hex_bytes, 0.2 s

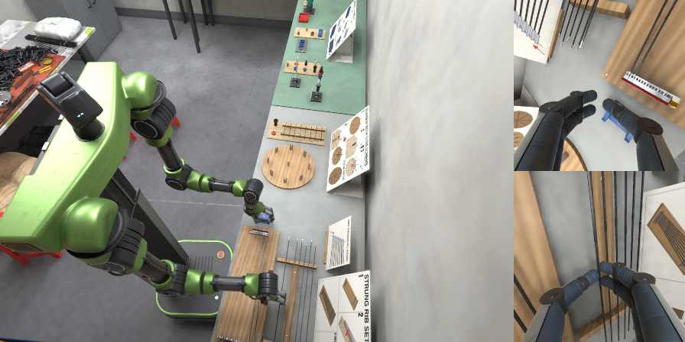R 51 1317 225, 49 87 -10, 85 -50 -17, 0, tips 0 -9 145, 12 8 146, -12 8 146. L 10 1281 576, 54 84 -10, -84 52 -18, 8, tips 0 13 145, 12 -12 146, -12 -12 146. Base. Camera 2178, -3 83 55, 100 3 0

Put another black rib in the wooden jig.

8336186D88008107E4FFF800800800800800800800800800800800800800800800EE2800800800800800800800800800800800800
